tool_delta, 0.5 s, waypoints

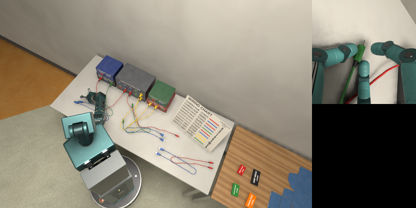R -469 1628 950, -39 56 73, 63 -42 65, 25, tips 0 -20 152, 18 11 152, -18 10 152. Base. Camera 2449, 7 88 47, 100 -8 0

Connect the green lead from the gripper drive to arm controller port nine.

R497498502500499500489t500506500i495496500m505497500 B500500500
